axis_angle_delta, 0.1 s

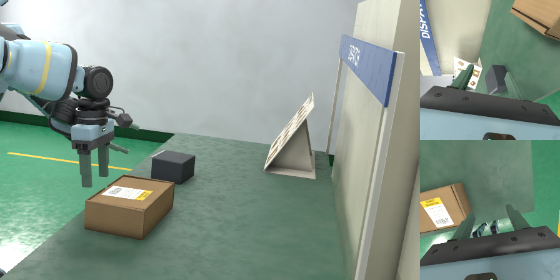R 522 -248 183, 9 -1 -100, -15 -99 0, 70. L 491 193 160, 92 19 -35, -34 -7 -94, 70. Base. Camera 839 -1293 552, -7 97 -24, 99 9 9

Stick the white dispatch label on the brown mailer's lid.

right position: 0.0 0.0 0.0
left position: 0.1 1.4 0.9; rotation: -0.07 -0.01 -1.00 4.8
base: 0.0 0.0 0.0
